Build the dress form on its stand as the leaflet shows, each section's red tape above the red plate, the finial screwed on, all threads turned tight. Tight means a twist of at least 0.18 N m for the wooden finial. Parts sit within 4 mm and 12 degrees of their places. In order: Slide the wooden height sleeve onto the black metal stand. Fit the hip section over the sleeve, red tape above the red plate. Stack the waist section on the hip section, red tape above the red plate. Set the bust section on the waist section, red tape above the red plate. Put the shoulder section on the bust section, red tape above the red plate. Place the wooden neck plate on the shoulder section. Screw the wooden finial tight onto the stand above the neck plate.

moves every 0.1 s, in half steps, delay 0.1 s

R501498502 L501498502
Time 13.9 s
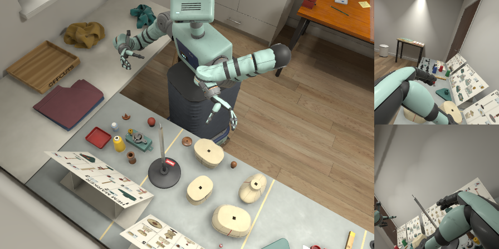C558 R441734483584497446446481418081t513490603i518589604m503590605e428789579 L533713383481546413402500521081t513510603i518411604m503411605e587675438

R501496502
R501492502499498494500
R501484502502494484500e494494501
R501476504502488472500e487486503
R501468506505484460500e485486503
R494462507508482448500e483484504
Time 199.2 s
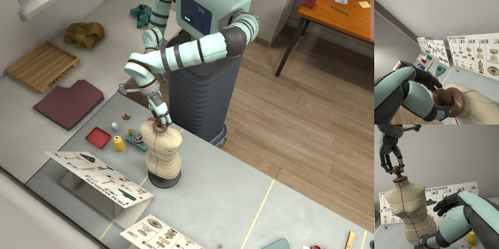C558 R471714432555556438425500434050t513508605i517571605m503570605e459742528 L478694374501600501430500572035t512484604i520437605m505437605e532633406

hold
hold
hold
hold
L500498502
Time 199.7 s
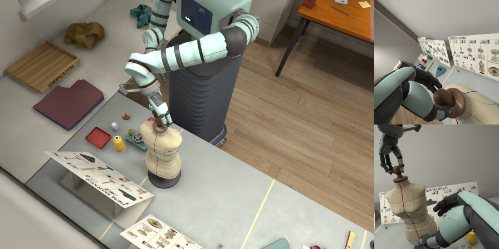C558 R471714432555556438425500434050t513508605i517571605m503570605e459742528 L478694374501600500430500572035t512484604i520437605m505437605e532633406

L500498502500498502500
hold
L501496502500500500500
Lt500497500i500502500m500502500
L501496504500502500500t500495500i500504500m500504500
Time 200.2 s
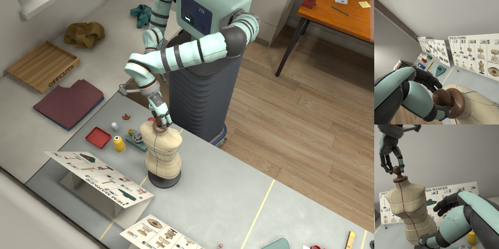C558 R471714432555556438425500434050t513508605i517571605m503570605e459742528 L478694374500600500430500571035t512484604i520437605m505437605e532633406

L503494507500504500500
L503494505498504500500t500501500i500504500m500504500
L501496502498504500500i500503501m500504501
L501496502500504500500t500496499i499500500m501500500
L501498502500506500500t501482496i499506499m500506498
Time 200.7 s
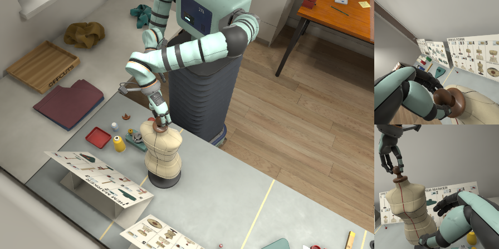C558 R471714432555556438425500434050t513508605i517571605m503570605e459742528 L478694374500600500432501574028t513483604i520442605m505443605e533632406

L501498504500506500500t503469490i498512496m500512495
L501496502500510500500t504465486i498516495m499514494
L502496500500546500500t504468486
L502498500500584500500t504468486i498517494m499514494
L504498499502600500500t504471489i498517495m500513495
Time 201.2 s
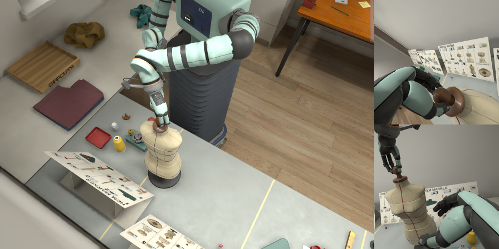C558 R471714432555556438425500434050t513508605i517571605m503570605e459742528 L478694375501600500455500589022t512477604i520442605m504445604e538634404

L504498499502604500500t503475491i498514496m500511496
L502498500500604502500t502479493i498512497m501508497
L500498502500604502500t500484495i499509498m501505498
L500498502500604500500t500488497i499508499m501503499e575532495
L500498502502606500500t499490498i499507499
